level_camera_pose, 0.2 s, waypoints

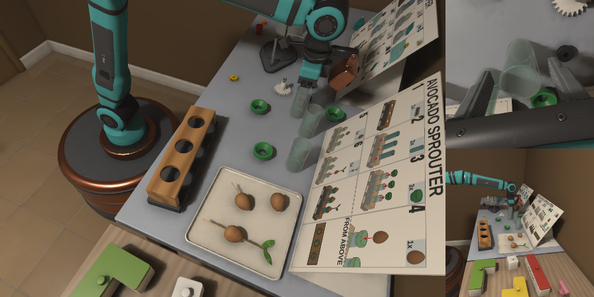R 233 530 589, 0 100 -1, 35 1 94, 70. Camera 1474, 1 80 60, 100 -1 0
R558632397500600499535501594070

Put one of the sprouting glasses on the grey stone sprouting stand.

R558633397500600500535500594030
